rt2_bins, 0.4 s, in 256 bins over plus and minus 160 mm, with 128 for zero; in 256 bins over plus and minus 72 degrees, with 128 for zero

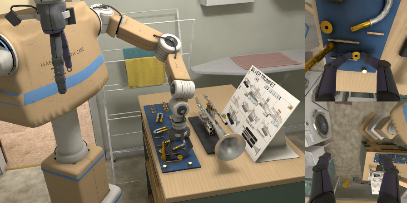R 297 -260 568, 0 0 -100, -57 82 0, 126, tips 0 -74 146, 0 74 147. L 367 231 22, 0 0 -100, 74 67 0, 16, tips 0 17 145, 0 -16 145. Base. Camera 728 -716 784, -40 80 -44, 91 42 -6

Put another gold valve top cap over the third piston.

0 128 128 128 128 128 128 0 128 128 128 128 128 128 131 136 158 128 128 134 252 128 134 132 128 121 133 128 128 128
